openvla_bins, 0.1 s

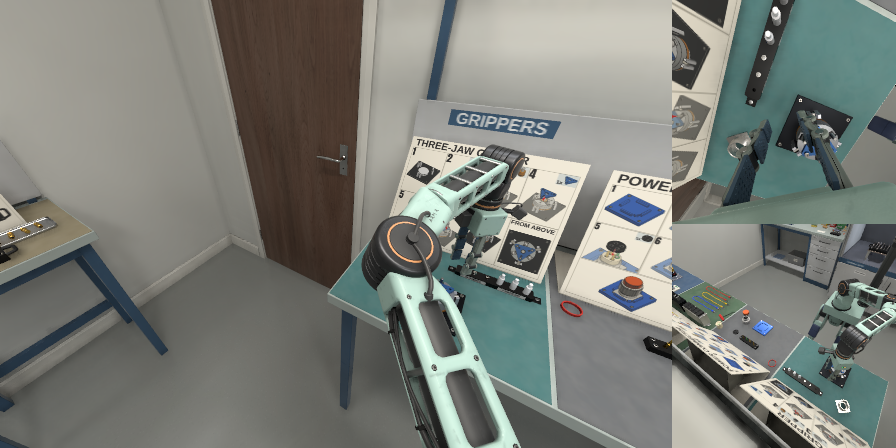R 344 99 704, 1 80 59, 10 59 -80, 46. Base. Camera 605, 0 -81 -59

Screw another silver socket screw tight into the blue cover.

132 128 130 128 116 120 86 128 128 128
